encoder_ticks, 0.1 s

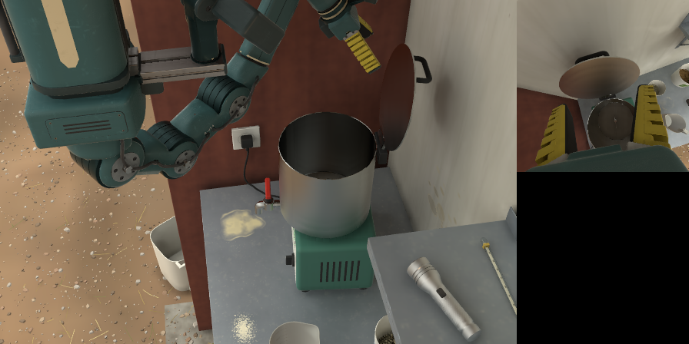R joints -36 56 37 47 -25 -111 27, 550 220 707, 59 -7 -81, -11 -99 0, 92. Torso joints 661. Base. Camera 197 -898 1553, 6 69 -72, 99 -13 -4
1636,2688,2472,2587,1759,789,2358,92,661,0,0,2048

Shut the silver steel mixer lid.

1636,2689,2471,2586,1759,789,2358,92,661,31,0,2048
